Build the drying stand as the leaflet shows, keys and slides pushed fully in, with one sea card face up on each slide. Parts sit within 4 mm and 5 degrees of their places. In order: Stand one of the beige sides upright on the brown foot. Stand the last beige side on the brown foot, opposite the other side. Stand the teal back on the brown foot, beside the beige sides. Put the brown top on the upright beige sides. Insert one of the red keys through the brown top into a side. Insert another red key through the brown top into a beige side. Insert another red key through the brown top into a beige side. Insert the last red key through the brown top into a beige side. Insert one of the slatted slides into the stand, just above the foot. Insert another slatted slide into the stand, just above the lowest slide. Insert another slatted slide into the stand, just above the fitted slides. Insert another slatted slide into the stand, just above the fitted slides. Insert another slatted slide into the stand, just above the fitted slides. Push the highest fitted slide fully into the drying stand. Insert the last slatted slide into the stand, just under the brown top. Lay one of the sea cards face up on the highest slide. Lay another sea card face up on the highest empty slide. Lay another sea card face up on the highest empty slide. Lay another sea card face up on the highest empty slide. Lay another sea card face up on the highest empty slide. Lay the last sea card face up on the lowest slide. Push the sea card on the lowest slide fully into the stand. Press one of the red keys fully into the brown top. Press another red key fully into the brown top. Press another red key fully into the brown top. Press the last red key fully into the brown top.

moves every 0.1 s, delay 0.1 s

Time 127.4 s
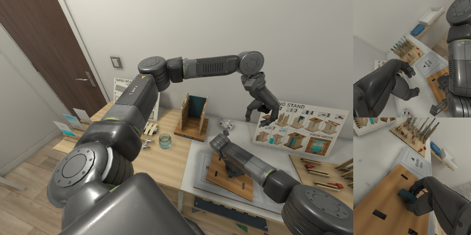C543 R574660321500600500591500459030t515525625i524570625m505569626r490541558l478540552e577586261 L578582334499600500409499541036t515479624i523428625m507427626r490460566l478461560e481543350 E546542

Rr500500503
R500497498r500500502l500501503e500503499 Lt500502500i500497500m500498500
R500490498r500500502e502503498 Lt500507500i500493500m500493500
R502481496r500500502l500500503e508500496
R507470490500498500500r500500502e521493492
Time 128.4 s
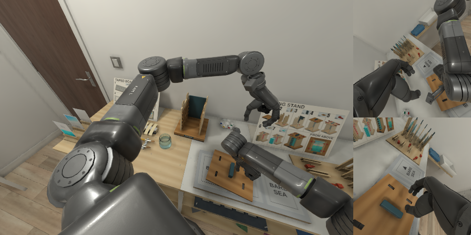C543 R582643310500600501595500468034t514522625i523571625m506571626r490540565l478540559e596578252 L578582334499600500409499541050t515486624i523421625m507420626r490460566l478461560e481543350 E546542

R532474457499491500500e537457464
R532474457499490500500e533458460
R531475458499490501500 Le502497499
R531475458499490501500
R532474458499491500500
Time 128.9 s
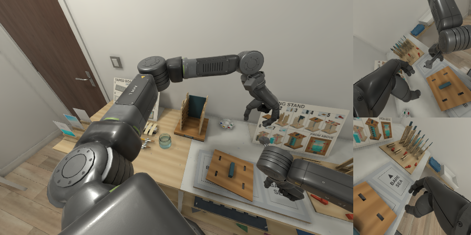C543 R600629287500600501599500486034t514522625i523571625m506571626r490540566l479539560e618553226 L578582335499600500409499541050t515486624i523421625m507420626r490460566l478461560e481542350 E546542

R532475458499491500500
R531474459500491500500
R531474459500490500500
R531474459500490500500
R530475459500490500500
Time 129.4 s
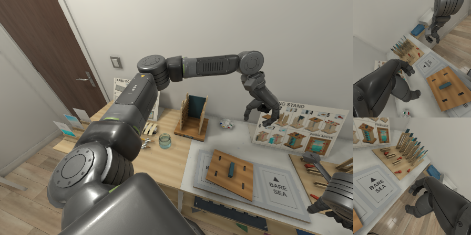C542 R615618269500600501600500502034t514522625i523571625m506571626r490540566l479539560e624546201 L578582335499600500409499541050t515486624i523421625m507420626r490460566l478461560e481542351 E546542

R528476461500491500500
R526478465499492500500
R520482473499494499500
R514487481500496499500
R507493490
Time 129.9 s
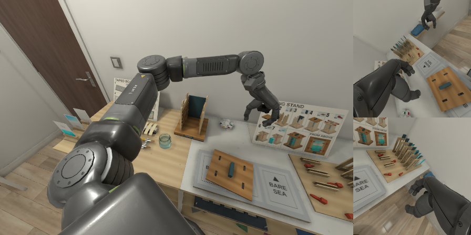C542 R629606251500600500599500517034t514522625i523571625m506571626r490540566l479539560e621545170 L578582335499600500409499541050t515486624i523421625m507420626r490460566l478461560e481542351 E546542

R502497497500499500500
hold
L498500500
L498507498501500500500
L497516496
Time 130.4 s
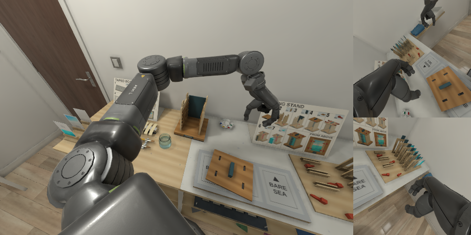C542 R631605248500600500598500519034t514522625i523571625m506571626r490540566l479539560e620546165 L578582335499600500409499541050t515486624i523421625m507420626r490460566l478461560e481542351 E546542

L496527493502501499500
L496536492503501498500
L495544490504501497500
L495548489504501497500e495517503
Re500501500 L495550489504501498500e497515503
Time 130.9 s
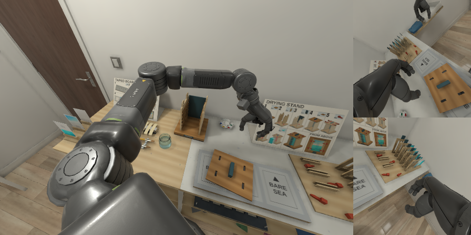C542 R631605248500600500598500519034t514522625i523571625m506571626r490540566l479539560e620546166 L577597332501600504409499542050t515486624i523421625m507420626r490460566l478461560e479548352 E546542

L495550489504501498500e500516501
L494552489504501498500e501520501
Re500500500 L495549489504501497500e502520500
L495551489504501497500e504521499
L495549489504501497500
